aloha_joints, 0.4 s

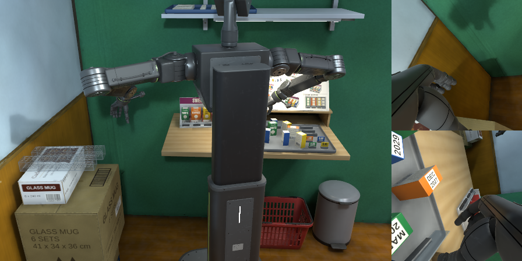R joints 42 81 -77 106 126 -25 -113, 431 -320 112, 50 0 -87, 2 100 1, 31, tips 13 9 105, 13 70 105, 5 36 62, -8 34 56, -18 33 50. L joints 94 109 -122 134 32 -54 72, 342 429 181, 0 0 -100, -90 -43 0, 81, tips 13 10 103, 18 -89 104, 3 -90 105, -11 -90 102, -24 -88 86. Torso joints 841. Base. Camera -1270 405 802, 90 -19 -40, -20 -98 0
[1.646, 1.897, -2.122, 2.340, 0.560, -0.946, 1.256, 1.00, 0.013, 0.010, 0.103, 0.018, -0.089, 0.104, 0.003, -0.090, 0.105, -0.011, -0.090, 0.102, -0.024, -0.088, 0.086, 0.733, 1.421, -1.352, 1.844, 2.192, -0.428, -1.975, 0.39, 0.013, 0.009, 0.105, 0.013, 0.070, 0.105, 0.005, 0.036, 0.062, -0.008, 0.034, 0.056, -0.018, 0.033, 0.050, 0.841, 0.000, 0.000, 0.000]

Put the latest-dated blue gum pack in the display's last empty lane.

[1.646, 1.897, -2.122, 2.339, 0.560, -0.946, 1.256, 1.00, 0.013, 0.010, 0.103, 0.018, -0.089, 0.104, 0.003, -0.090, 0.105, -0.011, -0.090, 0.102, -0.024, -0.088, 0.086, 0.605, 1.459, -1.278, 1.659, 2.527, -0.569, -2.398, 0.38, 0.013, 0.010, 0.105, 0.013, 0.069, 0.105, 0.005, 0.037, 0.062, -0.008, 0.034, 0.056, -0.018, 0.033, 0.050, 0.841, 0.000, 0.000, 0.000]
